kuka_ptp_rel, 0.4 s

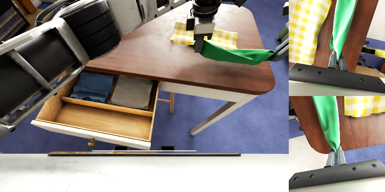R joints 90 76 -93 91 93 -85 -65, 428 -438 860, 1 6 -100, 99 -17 0, 5. L joints 78 -22 -70 41 -108 88 140, 468 -187 861, -4 -20 -98, -98 18 0, 5. Torso joints 331. Base. Head 0 62. Camera 104 0 1185, 47 0 -88, 0 -100 0

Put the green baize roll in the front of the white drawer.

R: PTP_REL {A1 0.24, A2 -0.26, A3 0.33, A4 1.17, A5 -0.03, A6 -0.47, A7 1.45}
R: GRIP(6.2)
L: PTP_REL {A1 -0.30, A2 2.12, A3 0.07, A4 3.59, A5 0.16, A6 0.90, A7 1.29}
L: GRIP(5.8)
